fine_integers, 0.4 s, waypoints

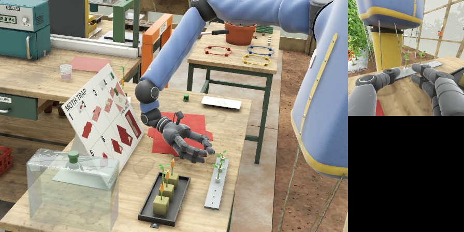R 425 -199 51, -77 62 -17, 63 78 0, 25, tips 0 -25 176, 15 23 178, -15 23 178. Base. Camera 507 1308 879, 2 -91 -42, -100 -5 7
42528,-19921,5126,-5886,-16675,-4899,2543,0,-2488,17622,1517,2271,17793,-1517,2338,17782,0,0,0

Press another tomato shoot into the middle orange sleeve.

40224,-18111,5167,-5888,-16673,-4902,2168,0,-2188,17622,1517,1872,17793,-1517,1939,17782,3,4,-3
